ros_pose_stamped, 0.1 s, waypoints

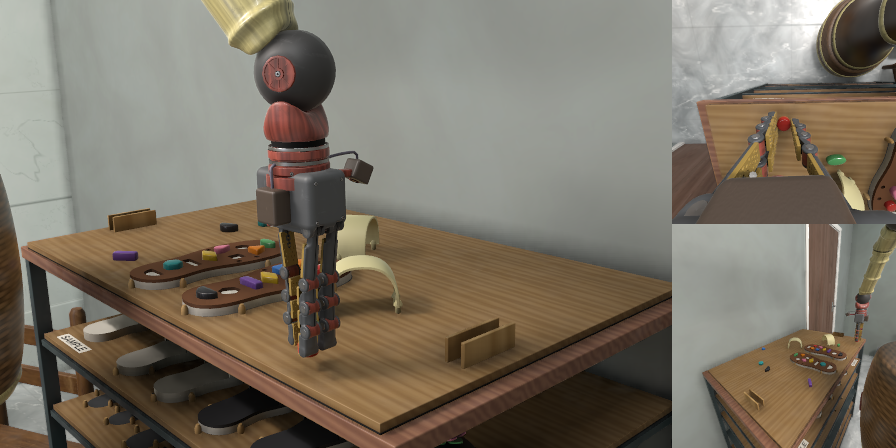R 273 -580 58, 0 0 -100, 9 100 0, 21. Base. Camera -279 -1153 369, 71 67 -24, 68 -73 -3
pose: {position: {x: 0.2731, y: -0.5802, z: 0.0584}, orientation: {x: 0.047, y: 0.999, z: -0.002, w: 0.002}}
gripper: {position: 0.0212}
base: {forward: 0.0000, left: 0.0000, turn_left: 0.000}

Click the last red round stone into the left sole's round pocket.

pose: {position: {x: 0.3181, y: -0.5051, z: 0.0835}, orientation: {x: -0.023, y: 1.000, z: -0.002, w: -0.001}}
gripper: {position: 0.0119}
base: {forward: 0.0003, left: 0.0005, turn_left: 0.000}
